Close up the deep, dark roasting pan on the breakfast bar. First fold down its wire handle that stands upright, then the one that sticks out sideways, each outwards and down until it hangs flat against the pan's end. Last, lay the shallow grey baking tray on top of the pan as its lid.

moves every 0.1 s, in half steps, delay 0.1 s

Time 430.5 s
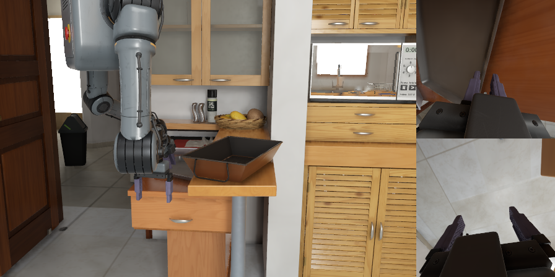C512 R454619560500600500598500480094e459556470 L453635719522591534450540423024e390545639

hold
hold
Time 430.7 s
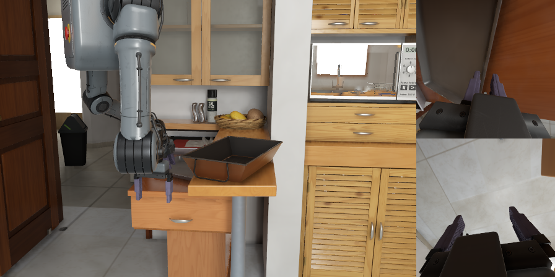C512 R454619560500600500598500480094e459556470 L452635719523591534449541424024e389544640

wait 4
L503500501
hold
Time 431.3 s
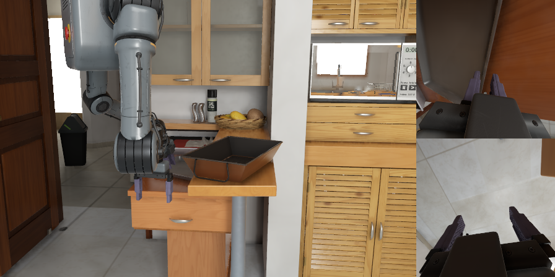C512 R454619560500600500598500480094e459556470 L453635719523591534449541424024e389544640

L500500500
hold
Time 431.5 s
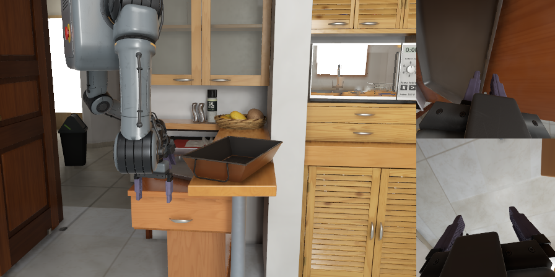C512 R454619560500600500598500480094e459556470 L453635719523591534449541424024e390544640

L502512506
L509534514500502500500
